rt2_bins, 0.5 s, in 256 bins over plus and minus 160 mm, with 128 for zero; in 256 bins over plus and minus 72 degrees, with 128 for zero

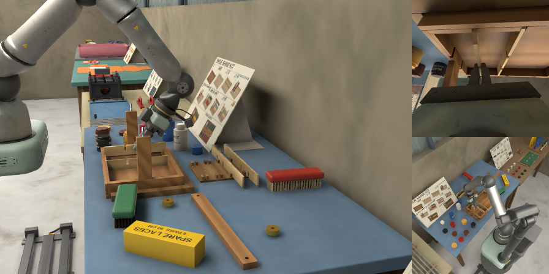R 413 -105 57, -59 8 -80, 0 -100 -10, 4. Base. Camera 289 -1326 441, 25 93 -28, 96 -26 0

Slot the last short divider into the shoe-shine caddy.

0 127 130 127 120 128 128 254 128 128 128
